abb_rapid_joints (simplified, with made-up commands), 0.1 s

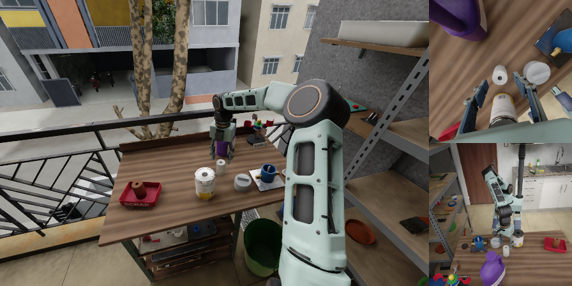R joints 23 46 47 81 -34 68 -127, 598 61 111, 0 1 -100, -42 -91 -1, 68. Torso joints 233. Base. Camera 7 130 641, 80 -5 -60, -6 -100 0
MoveAbsJ [22.8,46.4,47.1,80.9,-34.4,67.6,-126.8], v10, fine, tool0;
g_MoveTo 68.4;
Set_torso [232.5];
Set_base [0.0,0.0,0.0];

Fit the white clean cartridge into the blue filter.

MoveAbsJ [22.4,47.0,46.7,80.9,-34.8,67.0,-126.6], v30, fine, tool0;
Set_base [-0.1,-0.1,0.0];
